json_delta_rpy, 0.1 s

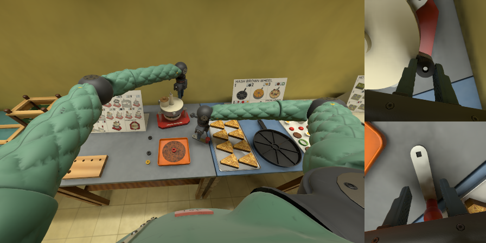R 585 -262 59, 0 0 -100, 71 -71 0, 45. L 901 -201 171, 0 0 -100, 68 -73 0, 25. Base. Head -14 47. Camera 142 -25 738, 65 -16 -74, -24 -97 0

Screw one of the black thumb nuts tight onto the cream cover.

{"left": {"rotation": {"roll": 0.0, "pitch": 0.0, "yaw": -11.9}, "grip": 0.00}}
